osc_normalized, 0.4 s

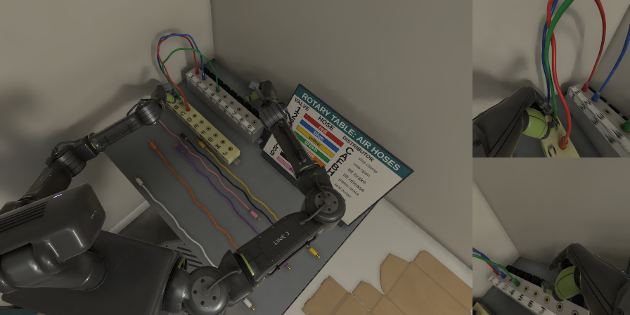R 683 -165 193, 30 68 -67, 92 -39 1, 13, tips 15 27 124, 15 67 125, 7 44 74, -10 40 66, -22 40 60. L 666 111 85, 49 -44 -75, -65 -76 2, 0, tips 15 -34 125, 16 -54 126, 6 -43 74, -10 -40 66, -21 -39 59. Base. Camera 54 -270 1034, 41 9 -91, 25 -97 1

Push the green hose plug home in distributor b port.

[-0.002, 0.000, 0.001, 0.000, 0.000, 0.000, 0.73, 0.000, 0.000, 0.000, 0.000, 0.000, 0.000, 0.000, 0.000, 0.000, 0.000, 0.000, 0.000, 0.000, 0.000, 0.000, 0.000, -0.004, -0.046, 0.000, 0.000, 0.000, 1.00, 0.016, -0.171, -0.080, 0.033, 0.164, -0.090, 0.000, 0.002, -0.029, 0.001, -0.002, -0.025, 0.003, -0.004, -0.031, 0.000, 0.000, 0.000]
